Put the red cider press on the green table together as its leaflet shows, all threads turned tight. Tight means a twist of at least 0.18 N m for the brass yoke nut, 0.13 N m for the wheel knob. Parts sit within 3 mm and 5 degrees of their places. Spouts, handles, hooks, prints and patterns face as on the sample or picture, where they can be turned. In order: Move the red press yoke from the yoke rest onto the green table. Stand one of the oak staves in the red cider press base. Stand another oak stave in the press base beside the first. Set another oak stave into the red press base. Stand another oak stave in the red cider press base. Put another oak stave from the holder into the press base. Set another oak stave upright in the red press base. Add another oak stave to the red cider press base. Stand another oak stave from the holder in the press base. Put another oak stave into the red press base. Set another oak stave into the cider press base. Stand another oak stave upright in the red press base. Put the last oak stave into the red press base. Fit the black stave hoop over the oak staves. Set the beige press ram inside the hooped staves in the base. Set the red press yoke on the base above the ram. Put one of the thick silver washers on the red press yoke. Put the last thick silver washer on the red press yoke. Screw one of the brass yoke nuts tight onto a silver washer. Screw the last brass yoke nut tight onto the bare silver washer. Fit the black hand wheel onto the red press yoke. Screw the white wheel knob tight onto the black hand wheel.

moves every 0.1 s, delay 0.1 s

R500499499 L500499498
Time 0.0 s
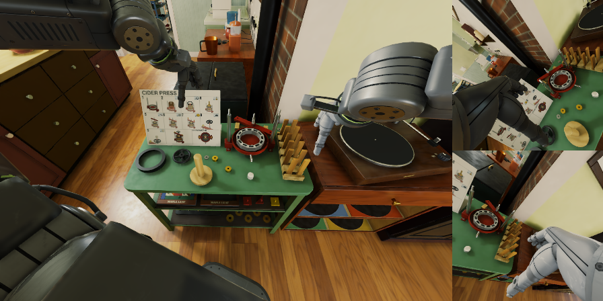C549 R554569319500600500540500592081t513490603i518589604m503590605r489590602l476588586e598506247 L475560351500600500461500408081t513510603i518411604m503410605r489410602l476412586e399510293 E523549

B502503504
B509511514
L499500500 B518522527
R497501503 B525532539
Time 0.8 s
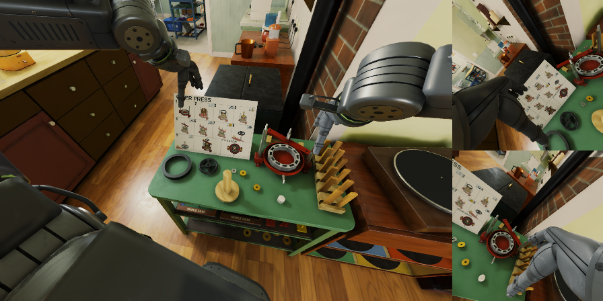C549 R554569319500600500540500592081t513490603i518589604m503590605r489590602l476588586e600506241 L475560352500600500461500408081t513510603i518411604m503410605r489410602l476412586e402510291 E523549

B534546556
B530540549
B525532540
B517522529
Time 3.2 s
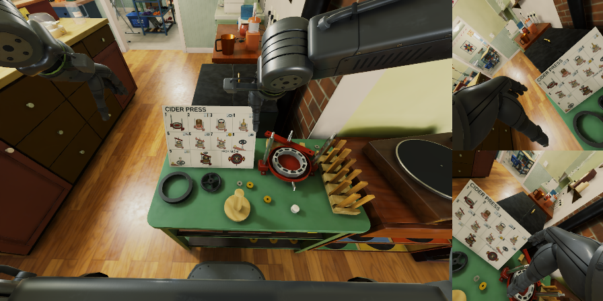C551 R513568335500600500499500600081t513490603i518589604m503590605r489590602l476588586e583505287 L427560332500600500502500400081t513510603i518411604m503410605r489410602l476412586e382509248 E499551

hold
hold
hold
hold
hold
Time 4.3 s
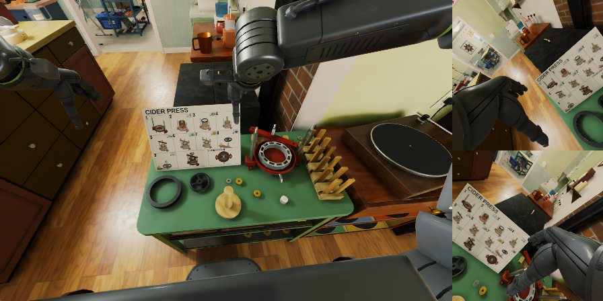C551 R504567340496600501493499600081t513490603i518589604m503590605r489590602l476588586e579507295 L420559327500600500509500400081t513510603i518411604m503410605r489410602l476412586e381509239 E494552

R544490599504522521500e523565523
R575505606503528519500e526569517
R604523601501533515500e527571510
R621540584498534510500e525566503
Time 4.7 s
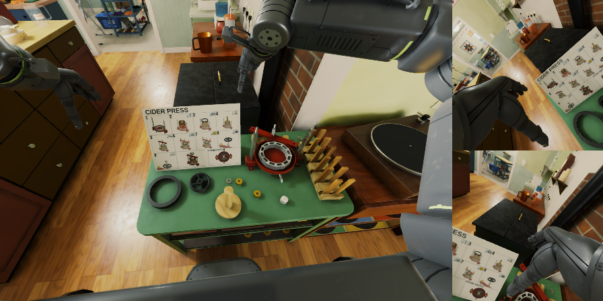C551 R513562370475597507514496599081t513490603i518589604m503590605r489590602l476588586e586526302 L420559326500600500509500400081t513510603i518411604m503411605r489410602l476412586e382509239 E494552

R620548560496532506500e522555497
R600545537496525503500e516542496
R567531518498517500500e511527495
R535516507
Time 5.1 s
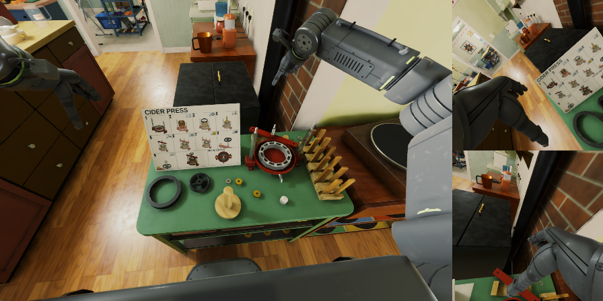C551 R550576393469594513547503588081t513490603i518589604m503590605r489590602l476588586e593545302 L420559326500600500509500400081t513510603i518411604m503410605r489410602l476412586e381509238 E494552

hold
hold
hold
hold
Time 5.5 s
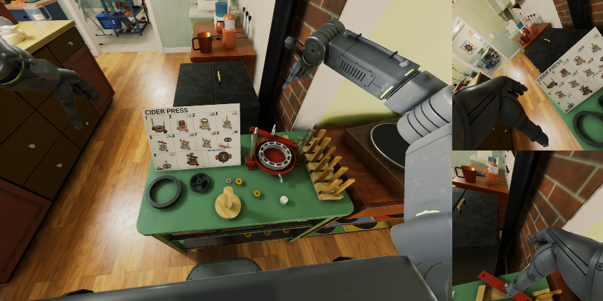C551 R559580395471595515554503584081t513490603i518589604m503590605r489590602l476588586e595548302 L420559326500600500509500400081t513510603i518411604m503411605r489410602l476412586e381509239 E494552

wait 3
R500498498
hold
R500499498
R500499498
hold
hold
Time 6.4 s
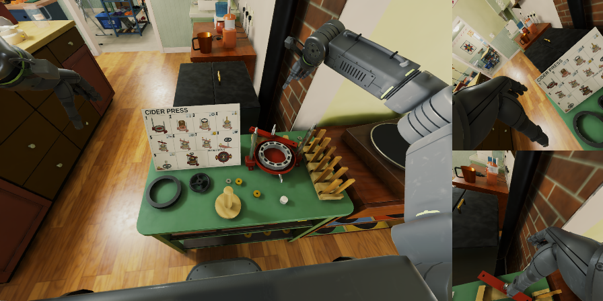C551 R559580395471595515554503584081t513490603i518589604m503590605r489590602l476588586e595548301 L420559326500600500509500400081t513510603i518411604m503411605r489410602l476412586e381509239 E494552

R498493499t500504501i500496501m500496500r500496500l500497502
R496490499t500510501i500490501m500490500r500490500l500493504
R496501499t500511501i500487501m500488500r500488500l500491504
R497518499t500513500i500488500m500488500r500488500l501490504
R499533499t500511500i500489500m500488500r500488500l501491503
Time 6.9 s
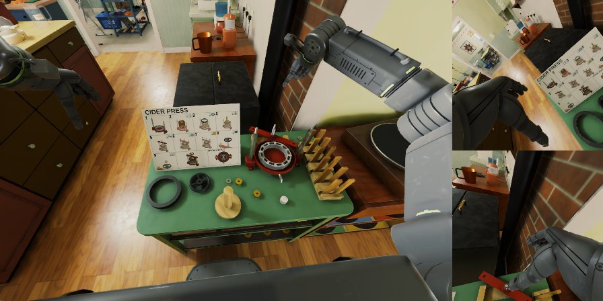C551 R558578395471595515554503584069t513498605i518579606m503581605r490581602l476582589e594548302 L420559326500600500509500400081t513510603i518411604m503410605r489410602l476412586e381509239 E494552

R500539499500500501500t500504500i500499500m500498500r500494500
R500541499t501520498i500490499m500494499r500495500l500494501
R500541499t500504500i500497500m500496500r500497500e500515499
R500541498t501515498i500492499m500494499
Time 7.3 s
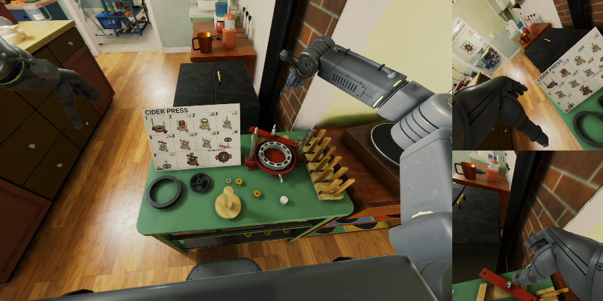C551 R557590395471594515554504584049t513510605i518571606m503573605r490571602l477572592e595553302 L420559326500600500509500400081t513510603i518411604m503411605r489410602l476412586e381509239 E494552

R500541498t499494500i500501500m500498500r500499500
R500541498i500502500
R500541499
R501541499
